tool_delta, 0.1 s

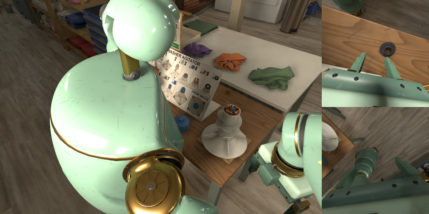R 232 481 209, 0 100 0, 25 0 -97, 110. L -147 770 933, 2 100 1, -71 1 70, 54. Base. Camera 850, -3 68 73, 100 5 0

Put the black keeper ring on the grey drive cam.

R500500500 L507541521499501484500
